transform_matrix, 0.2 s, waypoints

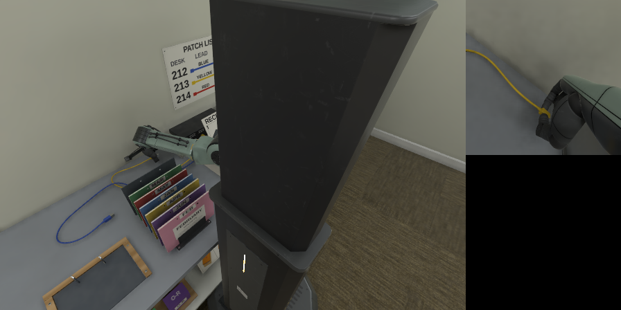R -72 674 819, 22 0 -98, 19 98 4, 0, tips 20 41 128, 25 67 130, 8 53 77, -13 50 69. Base. Camera -372 -145 1552, 53 51 -67, 69 -72 0
matrix: -0.957 0.187 0.222 -0.072 0.191 0.982 -0.004 0.674 -0.219 0.039 -0.975 0.819; gripper: 0.000; thumb: 0.020 0.041 0.128; index: 0.025 0.067 0.130; middle: 0.008 0.053 0.077; ring: -0.013 0.050 0.069
base: 0.000 0.000 0.000

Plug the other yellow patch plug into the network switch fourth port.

matrix: -0.959 0.179 0.222 -0.067 0.183 0.983 -0.002 0.662 -0.219 0.039 -0.975 0.852; thumb: 0.025 0.060 0.118; index: 0.028 0.051 0.120; middle: 0.008 0.053 0.076; ring: -0.013 0.052 0.067
